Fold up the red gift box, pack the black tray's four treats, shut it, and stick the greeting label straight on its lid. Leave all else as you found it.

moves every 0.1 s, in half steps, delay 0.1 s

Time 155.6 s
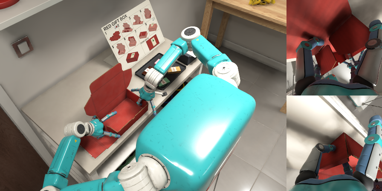C550 R494746443473596507428485433005t500497619i592500611m500515620r410500614e555680492 L449745405549570552428499569126t500593610i541500622m500424623r416500617e420705305

R498500494498522513500t500503498i494500504m500501500
R499502496497522515500t500503498i494500504m500501500r504500503
R500506494497520518500t500502499i494500504r504500503
R500510494497520521500t500505497i494500503m500497499r503500502
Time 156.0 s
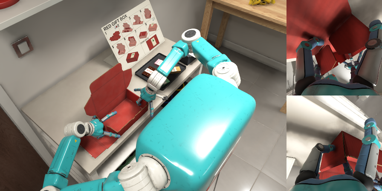C550 R494746443466593512419477446009t500496619i586500616m500519621r416500618e557683492 L449745405549570552428499569126t500593610i541500622m500424623r416500617e420705305

R502512493500518518500t500509494i494500503m500491496r499500499
R501512492502514514500t500510493i494500503m500488495
R498510491499508508500t500510493m500486494
R498506491i496500502m500485494
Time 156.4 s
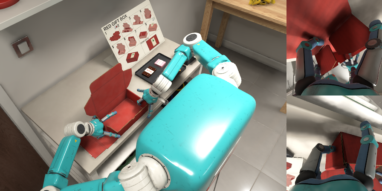C550 R494748443456588518416467457007t500499617i579500620m500519621r419500620e560689492 L449745405549570552428499569126t500593610i541500622m500424623r416500617e420705305

Rt500510493m500484493
hold
Rm500486494
Rt500509494m500487495
Rm500489495 Lt500504497m500494497
Rt500508495m500490496 Lt500506495i514500501m500485491
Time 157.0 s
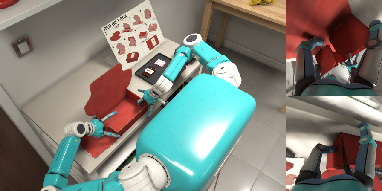C550 R494748444455588518416466458006t500499617i577500621m500518621r419500620e560689492 L449745405549570552428499569126t500593610i541500622m500424623r416500617e420705305

Rm500491497 Lt500504496i517500500m500485490
Rt500507495m500492497 Lt500503497i518500499m500487490
Rt500506496 Lt500500499i518500499m500492494
Rt500505497m500493498 Li518500499m500497498
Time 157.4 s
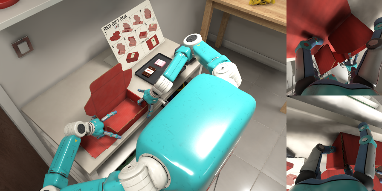C550 R495748443455588518416466458006t500499617i577500621m500518621r419500620e560689492 L450745405549570552427499569126t500598606i544500622m500412615r416500617e420705305

Lt500499501i518500499
Rt500504498
Rm500494497
Rt500503499m500494498 Li517500499
Rt500502499m500495498 Li516500499
L500512497i515500499
Li514500500
Rt500503499 L500510497t500497502i496500503m500492493r510500505
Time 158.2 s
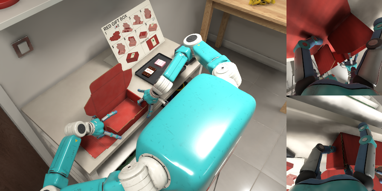C550 R495748443455588518416465458006t500499617i576500621m500519622r419500620e560689492 L450745406549570553427499569126t500597606i544500621m500409613r416500617e420705305

R498502494t500504498m500493498 L496500493t500496502i495500502m500493493r511500505
R499500496499500498500 L492490488t500496502i495500502r510500505
R500498500 L484480482t500497502i496500501m500499498r506500502
R501498502499500498500t500502499m500493498 L479476476t500496503i496500500m500503502r504500501
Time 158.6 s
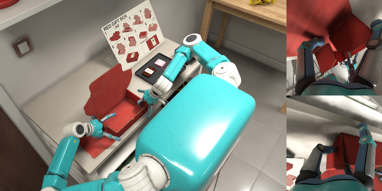C550 R495748443456588517416466458006t500500617i576500622m500519622r419500620e560689492 L449744404549569552427499569126t500593609i540500623m500403608r426500622e420705304

R501498502t500502500 L483472470499498498500t500497503i495500500m500506503r506500500
Rt500501501m500494498 L487468469496494498500i495500500m500506503r506500500
Rt500499501m500495498 L493464470493490498500t500497503i496500500m500505503r505500500
Rt500498502i502500499m500497499r495500497 L497462471492488499500t500498502i496500500m500505504r505500500
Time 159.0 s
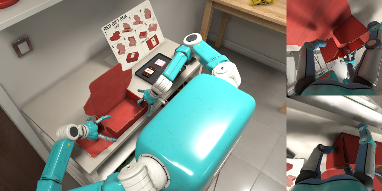C550 R495748443456588516416466458007t500500618i576500622m500520623r419500620e560689492 L445737397548570553425501566126t500590612i534500623m500411612r434500623e419701298

Rt500496502i505500498m500499499r493500496 L503458479489484499500t500504497i496500500m500505504r505500500
Rt500496503i507500497r492500495 L508458488485480497500t500502498i496500500m500505504r505500500
Rt500496503i508500496m500500499r493500495 L514464504482476497500t500499500i496500500m500505503r505500500
Rt500499501i507500496m500498500r494500496 L521470519481472496500t500503497i496500500m500505503r505500500
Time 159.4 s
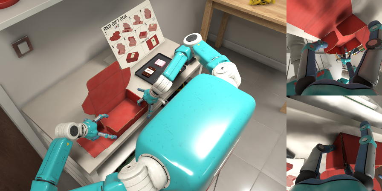C550 R495748443456588517416466458012t500495620i581500619m500521622r413500617e560689492 L445729394542574552417508555126t500591611i530500623m500416616r439500623e417693294

L523474527479472497500i496500500m500505503r505500500
L526476531479472497500t500499501i496500500r505500500
Rt500501499 L526480533482474497500t500499500i496500500m500503502r505500500
L523486533485478497500i496500500m500503502r505500500
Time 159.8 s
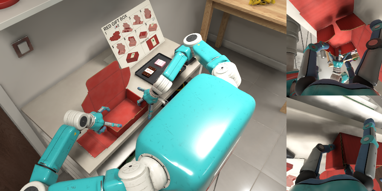C550 R495748443456588516416466458014t500495621i586500616m500522623r410500614e560689492 L450724400533581548408517534126t500592610i526500623m500421619r445500623e415688303

L523490533487482498500t500501499i496500500m500503502r505500500
Rt500500501i502500499m500498499 L523494533489484499500t500497502i496500500m500504502r505500500
Ri503500498r498500498 L521496534492486499500t500497502i496500500m500504502r505500500
Rr497500498 L520498533492488499500t500501499i496500500m500504502r505500500
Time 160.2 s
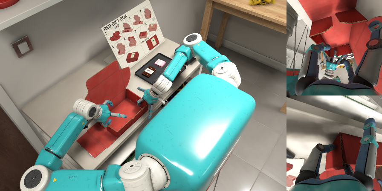C550 R495748443456588516416466458014t500494622i588500615m500522623r410500614e560689492 L455722408528585545404521519126t500590611i521500623m500424621r451500623e414687316

Rt500499500i503500497m500499500 L520498533492490499500i496500500r505500500
Rt500499500r496500497 L521498534493490498500t500502499i496500500m500505501r505500500e506492547
Ri503500498r496500497 L520498533493488498500t500498502i496500500m500507500r505500500
L520496533492488499500t500498502i496500500m500506500r505500500
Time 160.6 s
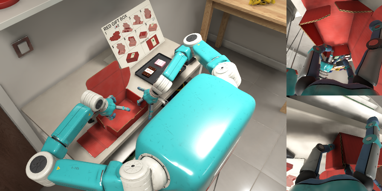C550 R495748443456588516416466458016t500493622i590500613m500522623r409500613e560689492 L459723415526587542403524510126t500592610i517500623m500429623r456500623e415686327

Rt500499501i502500499r498500498 L522498532492490499500t500501499i495500500m500505500r505500500
Ri501500499m500499500 L519498531494492500500t500504497i495500500m500505500r505500500
Ri502500498r498500498 L517500530497492500500t500503498i495500500m500505500r505500500
L519498529497494500500t500501500i495500500m500505500r505500500
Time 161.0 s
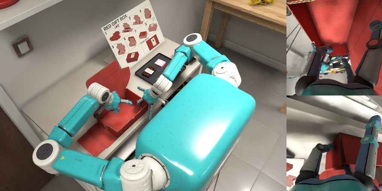C550 R495748443456588516416466458017t500492623i593500612m500523623r408500612e560689492 L463723422523589539403525501126t500593609i512500623m500437623r462500623e418685337

L519498529497496500500t500499501i495500500m500505500r505500500
L516500528497496500500t500500499i495500500m500505500r505500500
L515500527497496500500t500501499i494500500m500505500r505500500
L515500524t500500499m500505500r505500500
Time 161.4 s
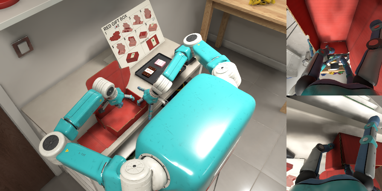C550 R495748443456588516416466458018t500492623i592500612m500523624r408500612e560689492 L466723428522590538403525498126t500593609i507500623m500442623r467500623e421684345

L515500524t500499501m500506500r505500500
L514500525m500506500r505500500
L514502525t500497503m500506500r505500500
Ri503500497 L515502524t500500501m500506500r505500500
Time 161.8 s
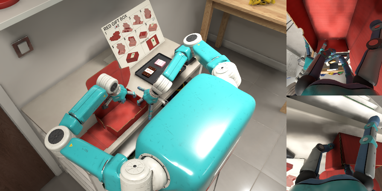C550 R495748443456588516416466458018t500492623i592500612m500523624r408500612e560689492 L470724435522590537403525496126t500592610i503500623m500449623r473500623e424684351

L515500524t500502498m500505500r505500500
L515500524t500497502m500505500r505500500
L514500525t500509493m500505500r505500500
L512500524t500506495m500505500r505500500
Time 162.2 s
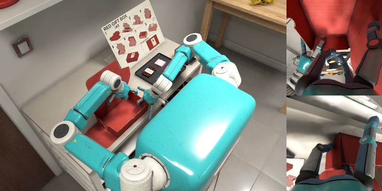C550 R495748443456588516416466458018t500492623i591500613m500523624r408500612e560689492 L473725440522590537403525496122t500591612i503500623m500455623r479500623e427685356

L514502522t500507494m500505500r505500500
Rm500498499 L512502521t500504496m500505500r505500500
L513504518t500506495m500505500r505500500
L510506515m500505500r505500500
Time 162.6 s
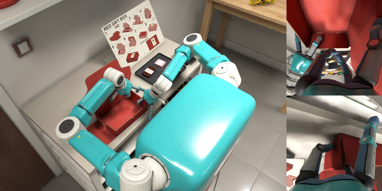C550 R495748443456588517416466458018t500492623i591500613m500524624r407500612e560689492 L475726445522590537403525496124t500598607i503500623m500460623r484500623e431685361

L509506514t500502498m500505500r505500500
L506508513t500498501m500505500r506500500
L509508514t500498501m500505500r506500500
L510508512500500500500t500501499m500505500r506500500
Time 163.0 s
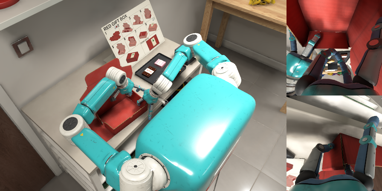C550 R495748443456588517416466458019t500492623i591500613m500524624r407500612e560689492 L477728448522590537403525496119t500598606i503500623m500466623r490500624e433685363

L509506511m500505500r506500499
L508506509m500505500r506500499
L504504505m500505500
L501500502t500504495m500505500
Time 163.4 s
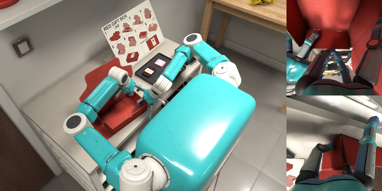C550 R495748443456588516416466458019t500492623i591500613m500524624r407500612e560689492 L479730451522590537403525496116t500601604i504500624m500472623r494500624e436686366

Lm500505500
Lm500505500
Lm500505500
Lm500505500
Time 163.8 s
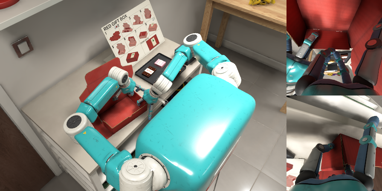C550 R495748443456588516416466458019t500492623i591500613m500524624r407500611e560689492 L479730451522590537403525496112t500603601i505500624m500477623r494500625e436686366

Lm500505500
R504496499 L502496499m500505500
Lm500505500
Lm500505500
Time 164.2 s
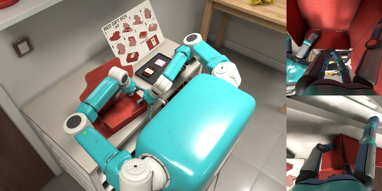C550 R495748443456588516416466458019t500492623i591500613m500524624r407500611e560689492 L479730451522590537403525496107t500603601i505500624m500483623r494500625e436686366

Lm500505500
Lm500505500
Lm500505500
Lm500506500
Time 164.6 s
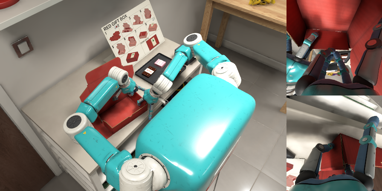C550 R495748443456588516416466458019t500492623i591500613m500524624r407500611e560689492 L479730451522590537403525496102t500603601i505500624m500487623r494500625e436686366

Lm500506500
Lm500507500
Lt500501498i495500497m500505497r505500497
Lt500496505i483500489m500517489r518500489
Lt500489511i469500475m500531475r531500475
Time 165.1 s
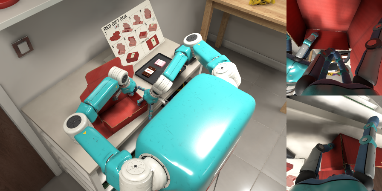C550 R495748443456588516416466458020t500491623i591500613m500524624r407500611e560689492 L479730451522590537403525496098t500603602i505500625m500491625r494500625e436686366

Lt500480517i461500458m500539460r540500458
Lt500505494i499500500m500501500r501500500
Lt500506493i501500500m500503500r500500499
Lt500509491r500500499
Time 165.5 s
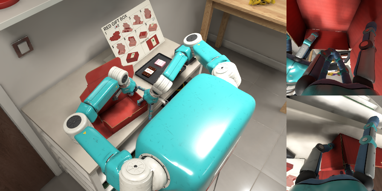C550 R495748443456588516416466458020t500491623i591500613m500524624r406500611e560689492 L479730451522590537403525496084t500590614i504500624m500493623r496500624e436686366

Lt500504496r501500499
hold
Lt500503497
Lt500499500
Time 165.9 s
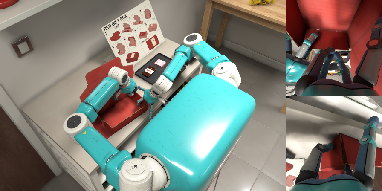C550 R495748443456588516416466458020t500491623i591500613m500524624r406500611e560689492 L479730451522590537403525496096t500601604i506500624m500491625r494500624e436686366

hold
Lt500502498r502500499
Li498500499
hold
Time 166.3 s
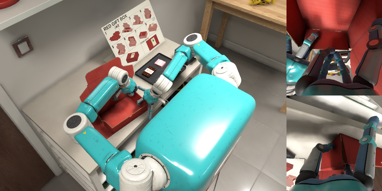C550 R495748443456588516416466458020t500491623i591500613m500524624r406500611e560689492 L479730451522590537403525496092t500597607i506500624m500491625r494500624e436686366

Lm500506498
Lt500499501i488500492m500515491r512500492
Lt500491509i473500478m500531476r527500478
Lt500481515i463500461m500540458r537500461
Lt500480515i463500459m500540456r537500460
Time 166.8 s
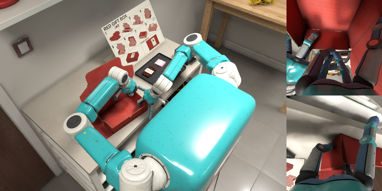C550 R495748443456588516416466458020t500491623i591500613m500524624r406500611e560689492 L479730451522590537403525496093t500599606i504500623m500493624r496500623e436686366

Lt500483511i464500460m500539457r536500461
Lt500488507i465500461r535500461
Lt500491504i466500461m500538458r534500461
Lt500498499i503500501m500501500r497500501
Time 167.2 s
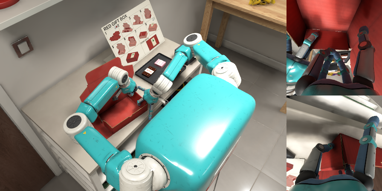C550 R495748443456588516416466458020t500491623i592500613m500524624r406500611e560689492 L479730451522590537403525496071t500579621i503500622m500494623r496500622e436686366

Lt500494500i504500502m500501500r496500502
Lt500493500i504500501m500501500
Lt500485501
Lt500485500
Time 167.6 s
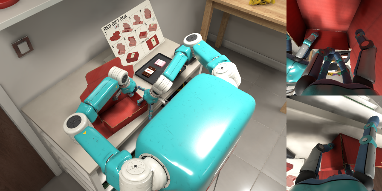C550 R495748443456588516416466458020t500491623i592500613m500524624r406500611e560689492 L479730451522590537403525496064t500569623i507500623m500491625r493500623e436686366

Lt500487500
Lt500490499i505500500m500501498r496500499
Lt500492500r497500500
Lt500494500r496500500
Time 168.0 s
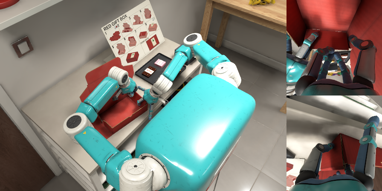C550 R495748443456588516416466458020t500491623i592500612m500524624r406500611e560689492 L479730451522590537403525496047t500552623i509500623m500492625r492500623e436686366

Lt500495500i504500500m500499499r496500500
Lt500495500m500499500r498500500
Lt500495500i503500500m500498500r498500500
Lt500495500r498500500
Lt500495500i502500500r499500500
Lt500495500r499500500
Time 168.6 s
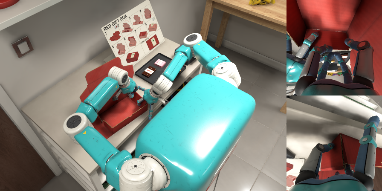C550 R495748443456588516416466458020t500491623i592500612m500524624r406500611e560689492 L479730451522590537403525496037t500541623i515500623m500491623r487500623e436686366

Lt500495500m500499500r499500500
Lt500495500i501500500
R502498496499506496500 L504498502500504500500t500495500
R504498492501512492500 L507498505500508500500t500495500
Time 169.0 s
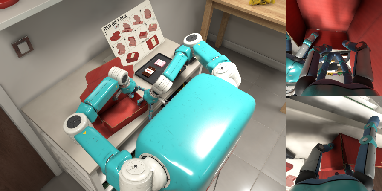C550 R495748443457589517415466459020t500491623i592500612m500524624r406500611e560689492 L479730451522590537403525497032t500535623i517500623m500490623r486500623e436686366

R502498490502514490500 L508498504500510500500t500495500
R502498490501514492500t500501499 L508500504500510500500t500495500
R502498493500510494500 L508500506500510500500t500495500
Rt500503498i503500498m500496499r499500499 L508500506500510500500t500495500
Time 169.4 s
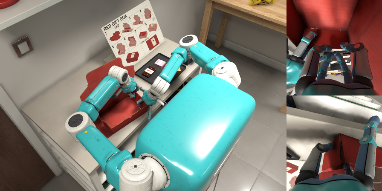C550 R495748442465591521410472467020t500491623i592500612m500524623r406500611e555690490 L480730452525590535403525504026t500529623i517500623m500490623r486500623e437686367

Rt500505497i502500499m500494498r501500500 L508500506500510500500t500495500
Rt500506497i499500500m500492497r502500501 L508498506500510500500t500495500
Ri497500503m500492497r503500502 Lt500495500
Ri496500503r502500501 Lt500495500
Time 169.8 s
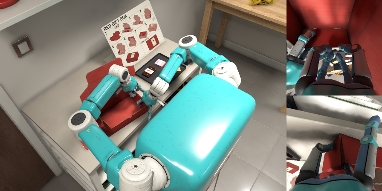C550 R495748441465591521409473468015t500493622i591500613m500522622r410500614e554690490 L482731454528590533404525511020t500523623i517500623m500490623r486500623e439687369

Rr501500501 Lt500495500
Ri498500501m500495498 Lt500495500
Rt500503499i497500502m500496499 Lt500495500
Rr498500498 Lt500495500
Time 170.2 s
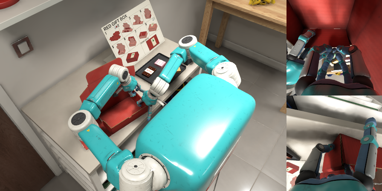C550 R495748441465591521409473468014t500493622i588500615m500521622r413500616e554690490 L482731454528590533404525511014t500517623i517500623m500490623r486500623e440686369

Rt500504498i498500501m500495499r498500498 Lt500495500
Rt500513492m500482492r497500498 L502498499t500495500
Rt500522483i499500501m500468480r497500498 Lt500495500
Rt500526477i496500502m500463471r498500499 Lt500495500
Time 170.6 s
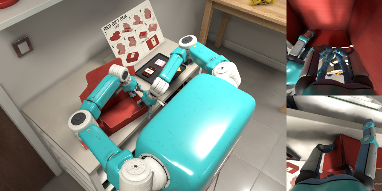C550 R495748441465591521409473468008t500496621i585500617m500518622r413500616e554690490 L482731454528590533404525511007t500511623i517500623m500490623r486500623e440686369

Rt500522480i495500503m500466473r501500501 Lt500495500
Rt500521482i496500502m500466473r503500502 Lt500495500
Ri496500502 Lt500492495i488500495m500513494r513500494
Ri496500502 Lt500498500i499500500m500501500r501500500
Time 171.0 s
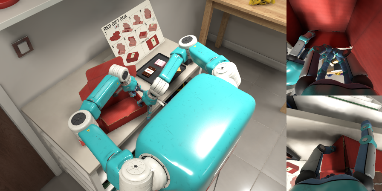C550 R495748441465591521409473468003t500499619i581500619m500516621r414500617e554690490 L482731454528590533404525511001t500504623i517500623m500490623r486500623e440687369

Ri496500502 Lt500499501i497500501m500503501r503500501
L502498499501502502500i500500502m500503501r502500502
L504502499501508502500t500499500i497500501r504500500
Ri498500501 L508508501500516500500i496500500m500505499r506500499
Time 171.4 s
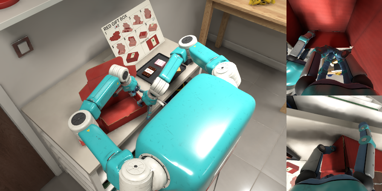C550 R495748441465591521409473468003t500499619i577500621m500516621r417500619e554690490 L482731454527590533404525512000t500504624i513500623m500493624r489500624e440687369

L508512501499514498500i495500500r507500499
L507510499i495500500m500504499
L503510497i495500500r507500499
L502514499501500502500i495500500
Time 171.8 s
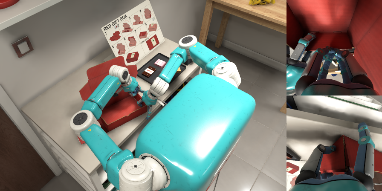C550 R496748442465591521409473468003t500499619i576500622m500515621r417500619e554690490 L483733454531590530405526519000t500505624i508500623m500493625r491500625e441688370

L501518502i495500500
R502494499 L500520503t500494497i496500498m500509496r510500495
L497520503t500487493i487500492m500519489r520500488
Lm500518489r519500488
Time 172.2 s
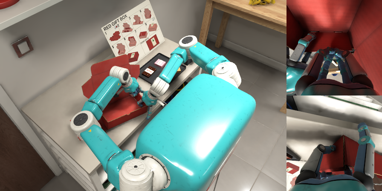C550 R496748441465591522409473468003t500498620i576500622m500515621r417500619e554690490 L484734454531590531406526520000t500505625i507500623m500493625r492500626e441688370

Lt500491495i492500496m500514493r513500493
Lr513500493
hold
L494518500
L492518496
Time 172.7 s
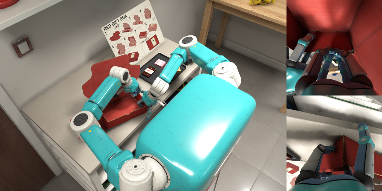C550 R496748441465591521409473468003t500498620i576500622m500515621r417500619e554690490 L484734454531590531406526520000t500505624i507500623m500493625r493500625e441689370

R500494497 L490518495
L492518494
L492516494
R500492500 L495516494
